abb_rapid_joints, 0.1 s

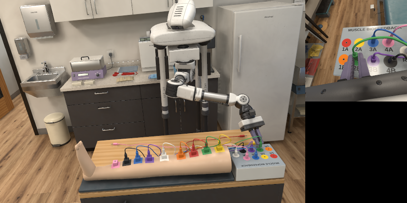R joints 22 98 -99 101 -131 63 80, 851 280 977, 71 19 -68, 25 -97 -1, 11. Torso joints 665. Base. Camera 1872 -174 1712, -91 -4 -42, 0 100 -9
MoveAbsJ [22.1,97.8,-98.9,101.1,-130.8,63.2,79.5], vmax, fine, tool0;
g_MoveTo 10.7;
Set_torso [664.5];
Set_base [0.0,0.0,0.0];

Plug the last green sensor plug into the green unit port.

MoveAbsJ [22.0,96.8,-99.7,101.0,-132.2,62.8,80.1], vmax, fine, tool0;
g_MoveTo 0.0;
